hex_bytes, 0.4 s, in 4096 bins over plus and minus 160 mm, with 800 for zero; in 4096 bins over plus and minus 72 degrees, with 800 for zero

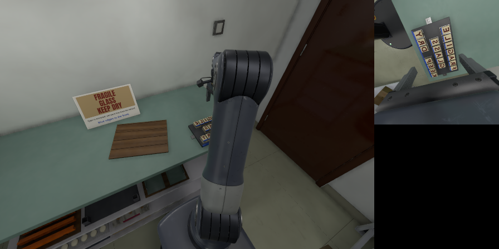R 139 476 580, 0 100 0, -44 0 90, 110. Base. Head -26 47. Camera 1522, 0 73 69, 100 0 0

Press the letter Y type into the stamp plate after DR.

done
